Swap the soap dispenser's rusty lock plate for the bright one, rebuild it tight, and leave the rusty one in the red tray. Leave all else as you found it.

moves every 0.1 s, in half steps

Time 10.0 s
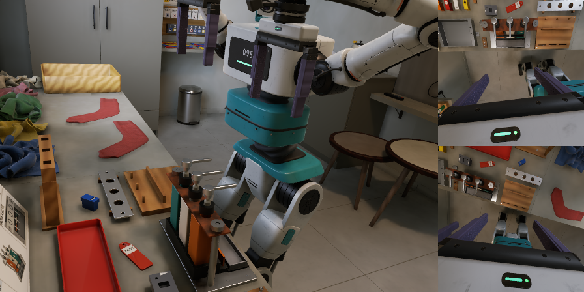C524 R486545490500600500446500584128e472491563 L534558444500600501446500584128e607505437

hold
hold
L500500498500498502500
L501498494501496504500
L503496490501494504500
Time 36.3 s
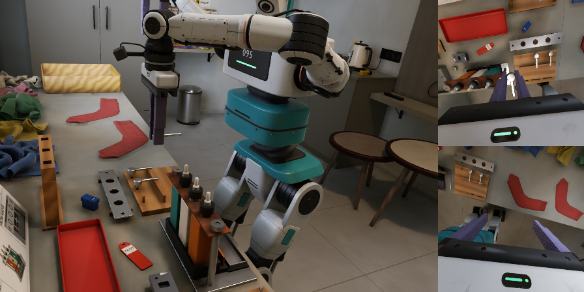C524 R448546567500600500446500584128e457511634 L468593458501600500458501591022e538521433

L468610540e454546512
L474620531e460552511
L478618527
L483610522
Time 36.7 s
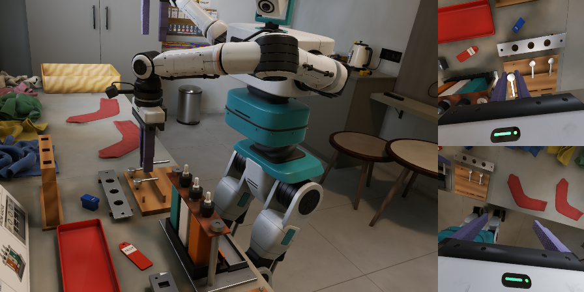C524 R448546567500600500446500584128e457511634 L462615465501600500458500591022e528532437

L490596515
L495572505
L500546500
L500520500
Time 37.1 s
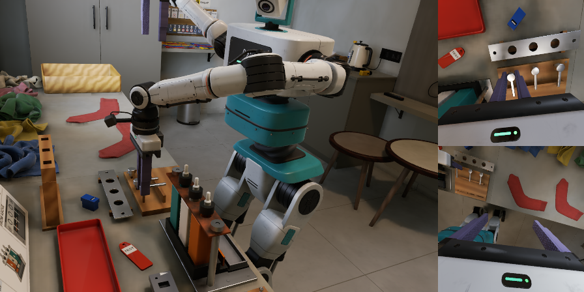C524 R448546567500600500446500584128e457511634 L460634468500600500458500591022e524541438

hold
hold
hold
L500500498
L500504498
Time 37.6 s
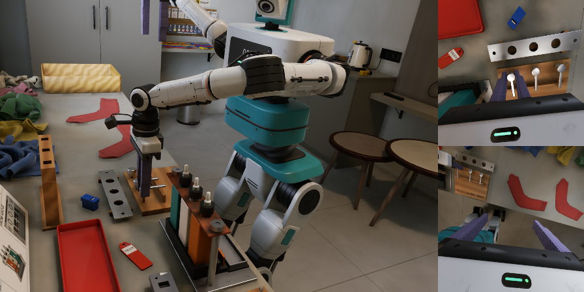C524 R448546567500600500446500584128e457511634 L460635468500600500458500591022e524541438

L500508498
L500508500
L500508500
L500510500
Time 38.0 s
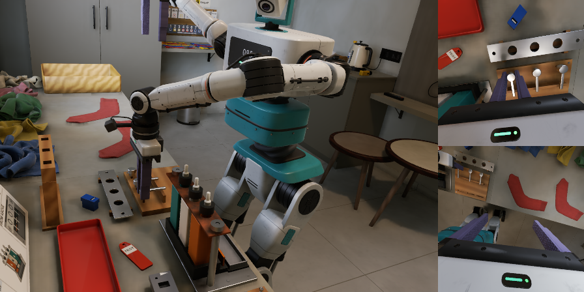C524 R448546567500600500446500584128e457511634 L460637468500600500458500591022e524542439

L500510500
L500510500
hold
hold
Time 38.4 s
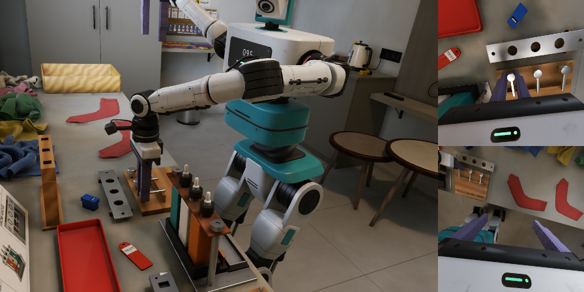C524 R448546567500600500446500584128e457511634 L460639468500600500458500591022e524543439

hold
L500500500500500500522
hold
hold
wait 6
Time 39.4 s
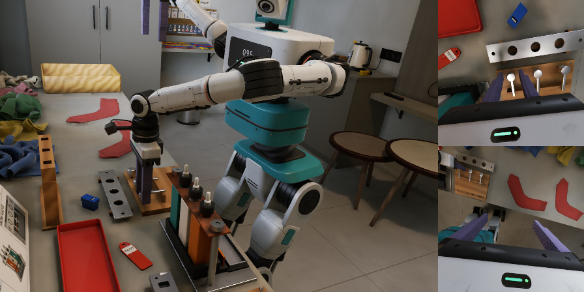C524 R448546567500600500446500584128e457511634 L460639468500600500458500591044e524543439

hold
L500492500
L500472500
L502446498500502500500
L509420493500506500500e519452491
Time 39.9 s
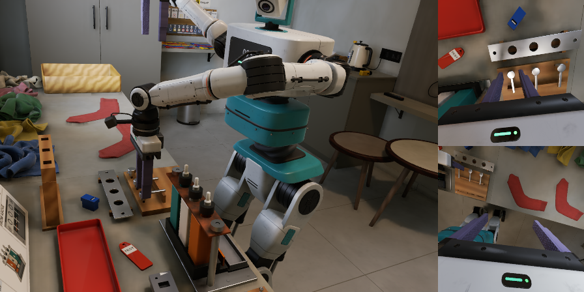C524 R448546567500600500446500584128e457511634 L460633467500600500459500591044e525540438

L516402486500510500500e530444486
L523392479500514500500e539444483
L526386473500516498500e543448484
L528384471500518498500e542448488
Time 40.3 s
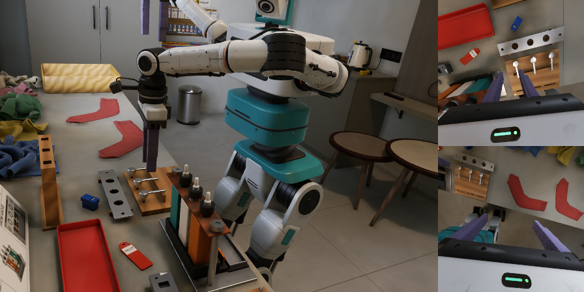C524 R448546567500600500446500584128e457511634 L465609463499600500468500595044e533528434

L537394467500518498500
L553414451500520498500
L568440432500520498500
L579470422500520500500
